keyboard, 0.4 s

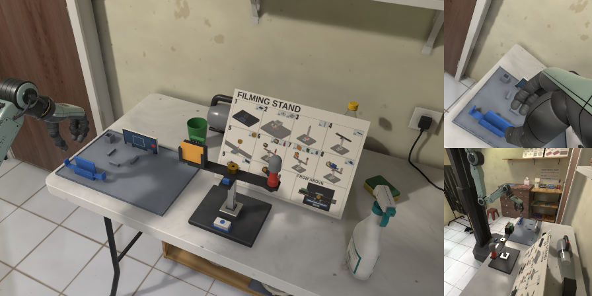R -448 698 915, 0 100 -1, 43 1 90, 33, tips 20 30 148, 31 82 150, 8 82 150, -13 48 79. Camera 862, 1 62 79, 100 -2 0

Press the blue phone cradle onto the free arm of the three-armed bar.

> a1 f22 x1
